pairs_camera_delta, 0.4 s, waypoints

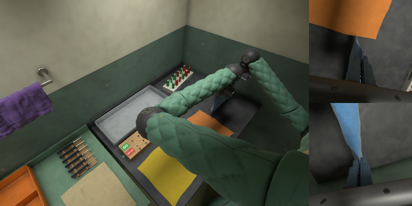R 509 -126 1054, -7 60 80, -69 -60 40, 3. L 368 -23 967, -6 60 80, -69 -60 39, 4. Base. Camera 854, -4 -68 -73

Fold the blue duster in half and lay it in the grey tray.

R: position x=-39 y=+11 z=-15 rotation rx=+0.6 ry=-0.4 rz=+0.4 grip=+3 | L: position x=-39 y=+11 z=-15 rotation rx=+0.2 ry=-0.3 rz=+0.3 grip=+1 | base forward=+0 left=+0 turn_left=+0.1
